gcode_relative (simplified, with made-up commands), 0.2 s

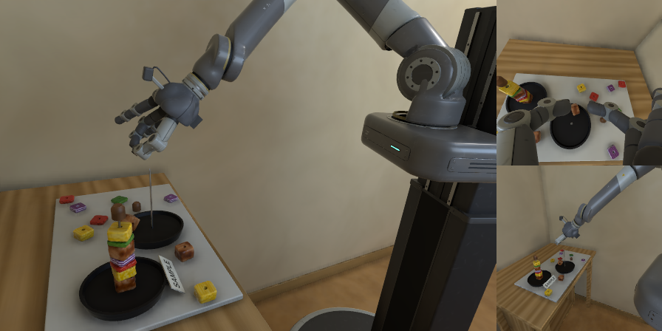R 710 3 224, 68 20 -71, 35 -94 7, 25, tips 0 -25 158, 30 124 157, 0 23 160, -30 124 157. Base. Camera 548 671 443, -13 -93 -35, -99 11 7

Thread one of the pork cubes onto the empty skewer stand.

G91 G1 X8.0 Y-7.7 Z-7.6 A1.0 B1.4 C2.8 S41.7
